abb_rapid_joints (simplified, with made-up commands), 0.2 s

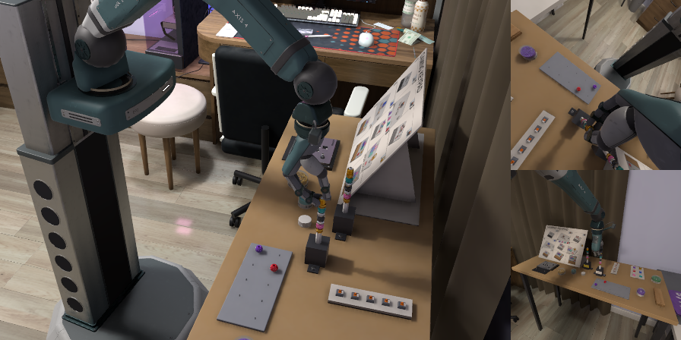R joints 11 41 83 56 169, 648 -121 169, 60 1 -80, -80 -1 -60, 6, tips 15 35 124, 24 57 125, 6 56 125. Torso joints 708. Camera 866 -936 828, -33 74 -58, 91 41 1
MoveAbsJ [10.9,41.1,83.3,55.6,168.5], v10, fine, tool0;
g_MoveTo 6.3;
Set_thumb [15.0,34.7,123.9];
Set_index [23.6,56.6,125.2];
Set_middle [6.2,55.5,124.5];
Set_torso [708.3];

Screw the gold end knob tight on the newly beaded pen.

MoveAbsJ [10.9,41.3,83.2,55.4,168.3], v10, fine, tool0;
g_MoveTo 0.0;
Set_thumb [15.0,33.8,123.9];
Set_index [23.6,57.6,125.2];
Set_middle [6.2,56.5,124.5];
